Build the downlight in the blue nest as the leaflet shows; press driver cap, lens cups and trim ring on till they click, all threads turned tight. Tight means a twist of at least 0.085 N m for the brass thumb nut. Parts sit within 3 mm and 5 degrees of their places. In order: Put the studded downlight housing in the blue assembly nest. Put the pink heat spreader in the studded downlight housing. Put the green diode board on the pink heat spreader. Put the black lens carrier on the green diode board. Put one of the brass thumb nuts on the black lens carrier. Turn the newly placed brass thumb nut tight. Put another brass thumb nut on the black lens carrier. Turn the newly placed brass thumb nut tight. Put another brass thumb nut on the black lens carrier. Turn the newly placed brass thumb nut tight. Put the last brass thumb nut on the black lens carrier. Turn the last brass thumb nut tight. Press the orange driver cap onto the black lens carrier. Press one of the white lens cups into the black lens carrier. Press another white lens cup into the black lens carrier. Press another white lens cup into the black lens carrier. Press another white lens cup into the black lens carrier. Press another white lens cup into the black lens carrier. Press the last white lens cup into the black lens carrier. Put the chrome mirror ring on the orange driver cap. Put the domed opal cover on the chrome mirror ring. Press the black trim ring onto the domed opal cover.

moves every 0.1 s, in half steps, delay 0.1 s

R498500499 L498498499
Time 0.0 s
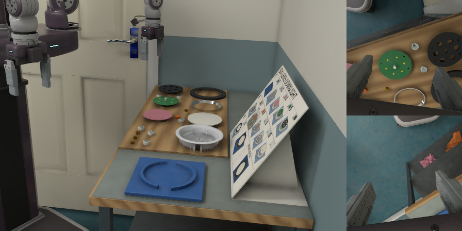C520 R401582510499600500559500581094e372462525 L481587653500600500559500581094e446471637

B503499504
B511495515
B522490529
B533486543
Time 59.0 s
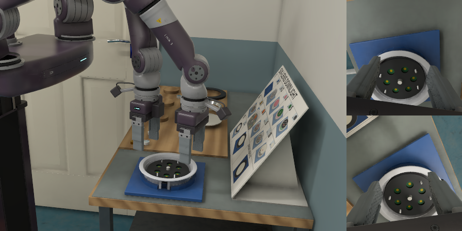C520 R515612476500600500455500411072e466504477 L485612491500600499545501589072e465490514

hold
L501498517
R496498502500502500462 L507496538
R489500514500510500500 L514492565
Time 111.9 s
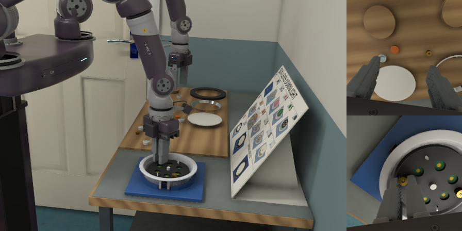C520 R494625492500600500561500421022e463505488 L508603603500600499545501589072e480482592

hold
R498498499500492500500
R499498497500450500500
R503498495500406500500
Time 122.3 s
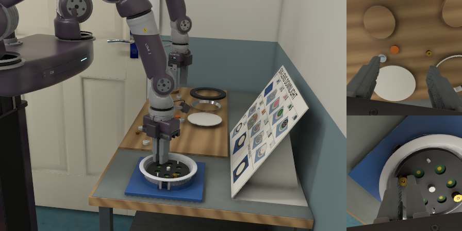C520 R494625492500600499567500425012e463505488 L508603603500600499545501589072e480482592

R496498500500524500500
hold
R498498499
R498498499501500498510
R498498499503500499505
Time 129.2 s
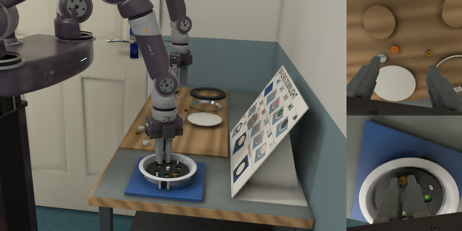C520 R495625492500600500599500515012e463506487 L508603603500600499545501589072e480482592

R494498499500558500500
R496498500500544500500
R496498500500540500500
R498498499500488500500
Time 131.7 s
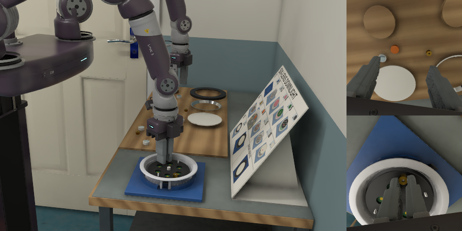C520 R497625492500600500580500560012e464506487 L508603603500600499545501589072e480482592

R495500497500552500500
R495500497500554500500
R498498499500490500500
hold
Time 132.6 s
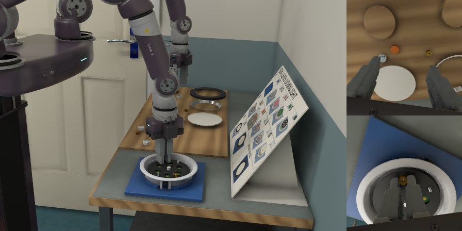C520 R496625492500600500588500547017e464506487 L508603603500600499545501589072e480482593

R498492499 L503498537
R496484500500498500500 L500498533
R494474506500490500500 L500498519
R489468517500478500500
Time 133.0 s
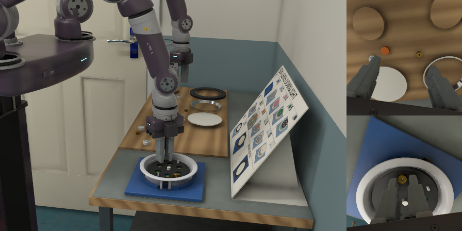C520 R496623492500600501587499549017e463503488 L509603611500600499545501589072e479483597

R483474534500452500500 L498496499
R476486553500428500517
R472496567500414500500
R468502574500404500500
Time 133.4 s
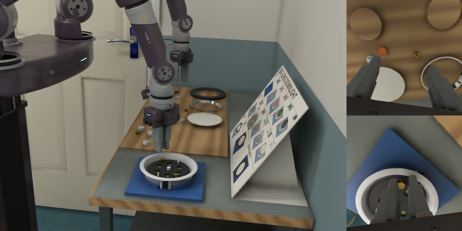C520 R493619502501600501560499580034e460500495 L509603611500600499545501589072e479483597

R468504574500402500500
R468506574500402500500
R468506577500400500500
R468504577500400500500
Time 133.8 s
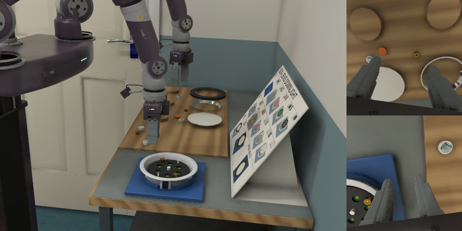C520 R487620518500600500489500599034e456501507 L509603611500600499545501589072e479483597

R468504574502400501500
R468506574502400501500
R470506575502400501500
R470504575501402498500
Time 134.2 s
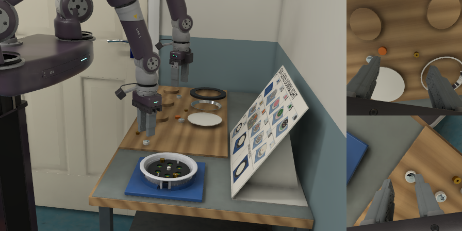C520 R480621535499600500424500565034e451504517 L509603611500600499545501589072e479483596

R469502573501406498500
R471504565502414501500
R479504548502434501500
R485502531502456501500
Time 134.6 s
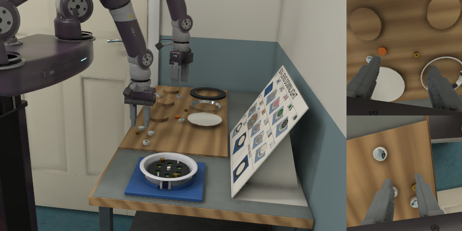C520 R475623550499600500400499503034e447506526 L509603611500600499545501589072e479483596

R493498515501478498500
R495498504
hold
hold
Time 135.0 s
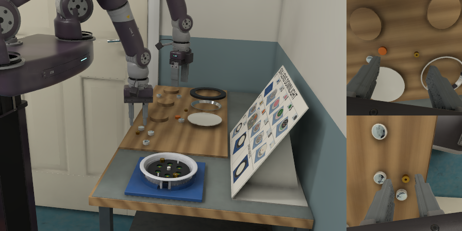C520 R473623553500600500401500488034e446507527 L509603611500600499545501589072e479483596

R498510499502500501490
R497524498
R497532498500500500500
R497532498
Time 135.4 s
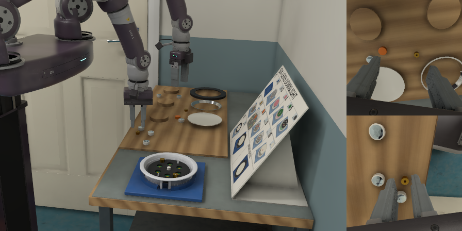C520 R473626553499600500401499488024e447511528 L509603611500600499545501589072e479483596

R497526498
R497516498
R498506499
hold
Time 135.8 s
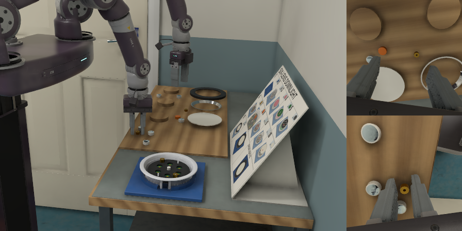C520 R473632553499600500401499488024e447514528 L509603611500600499545501589072e479483596

hold
R498498499500500500483
hold
hold
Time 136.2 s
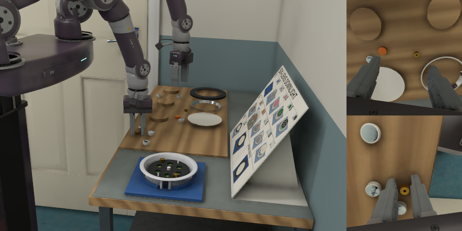C520 R473632553499600500401499488012e447514528 L509603611500600499545501589072e479483596

hold
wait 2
R497488498
R500478493
R509466478
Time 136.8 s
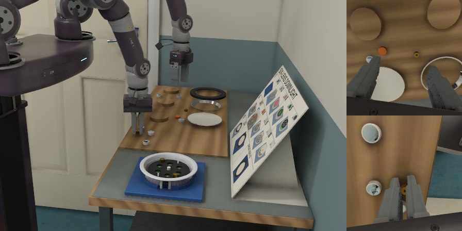C520 R473629552499600500401499488012e447512528 L509603611500600499545501589072e479483596

R521456459
R537458433500494500500
R549468410498486499500
R556482398498476499500
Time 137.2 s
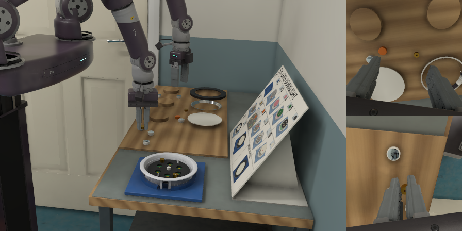C520 R481621539499600501401500483012e451504518 L509603611500600499545501589072e479483596

R558494395498470499500
R559498393498466499500
R557500394498464499500
R558500392498464499500
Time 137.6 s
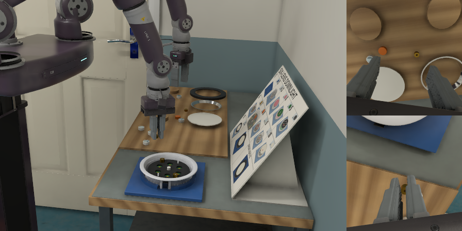C520 R494621516499600501409499459012e459504503 L509603611500600499545501589072e479483597

R558500395498466499500
R555502400498466499500
R548504412499470497500
R532504437498480496500
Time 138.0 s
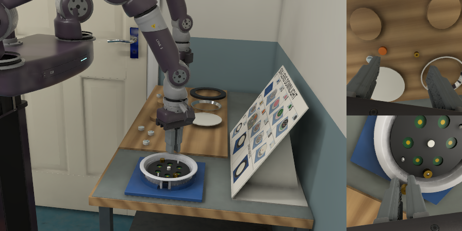C520 R505621496499600501421500438012e465508489 L509603611500600499545501589072e479483597

R516502463497488498500
R508500484498494499500
hold
hold
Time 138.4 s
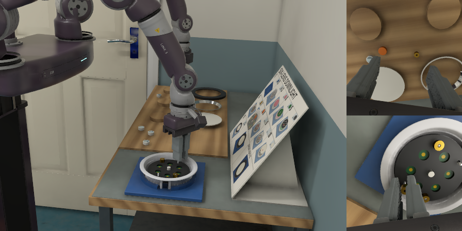C520 R508622491500600500425499434012e466509486 L509603611500600499545501589072e479483597

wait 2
R499500497
R499502497
R498502499
R498504499
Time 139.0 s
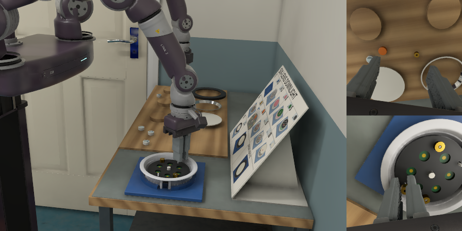C520 R508623491499600500425499434012e466510486 L509603611500600499545501589072e479483597

R498506499
R498506499
R498508499
R498508499
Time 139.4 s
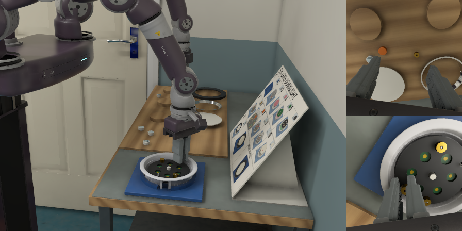C520 R508624491499600500425499434012e467511486 L509603611500600499545501589072e479483597

R498508499
R498506499
hold
R498498499
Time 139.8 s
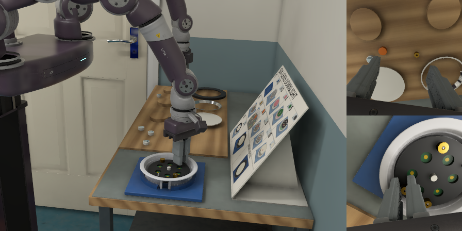C520 R508625491499600500425499434012e467512486 L509603611500600499545501589072e479483597

hold
hold
hold
hold
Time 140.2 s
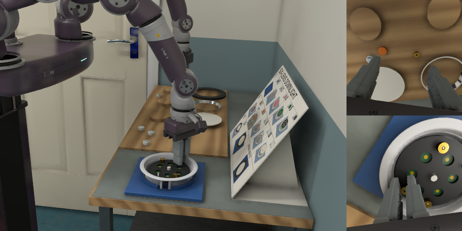C520 R508625491499600500425499434012e467512486 L509603611500600499545501589072e479483597

hold
R494498499500542500500
R490500496500586500500
R490500496500600500500
R489500498500600500500
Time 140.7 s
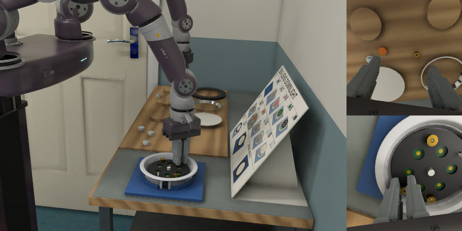C520 R508625491500600500405500469012e467511486 L509603611500600499545501589072e479483597

R489500498500602500500
R490500501502602501500
R490500501502602501500
R491500504502602501500
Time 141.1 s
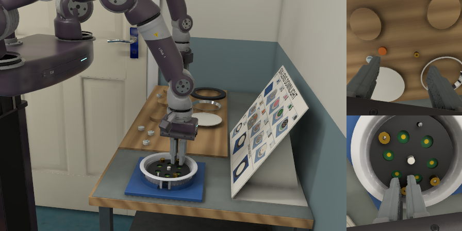C520 R506625491500600500410500544012e466510486 L509603611500600499545501589072e479483597

R491500504502600501500
R492500505502602501500
R494500506502602501500
R496500507502602501500
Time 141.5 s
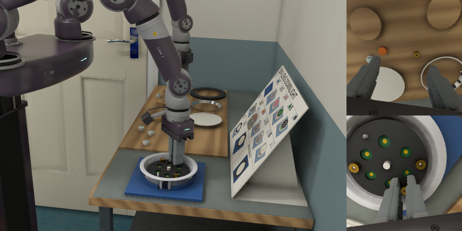C520 R505625492500600500466500594012e466510487 L509603611500600499545501589072e479483597

R497500508502602501500
R497500508503594499510
R497498505501560498505
R497498501
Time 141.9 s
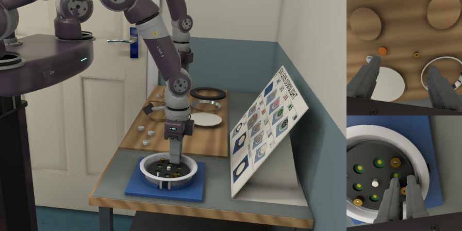C520 R505625493500600500536500593022e466510488 L509603611500600499545501589072e479483597

R500498500502502501500
R498498499502492501500
R499498494500452500500
R496498491500408500500
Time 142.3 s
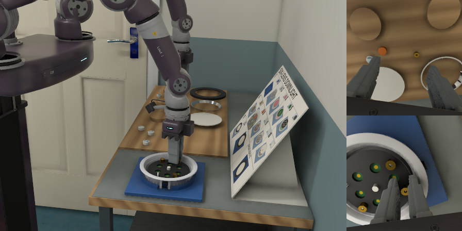C520 R505625493500600500533500595017e466510488 L509603611500600499545501589072e479483597

R497498489500386500500
R499498490500382500500
R503498492500384500500
R504498493499384497500
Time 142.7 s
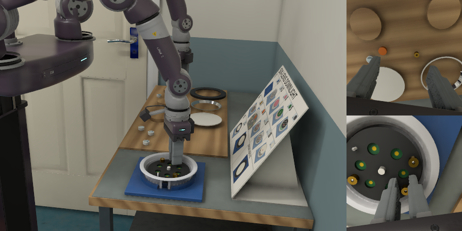C520 R505625491499600501451499587017e466510486 L509603611500600499545501589072e479483597

R504498493499384497500
R504498493500384500500
R505498496500384500500
R506498499498386499500
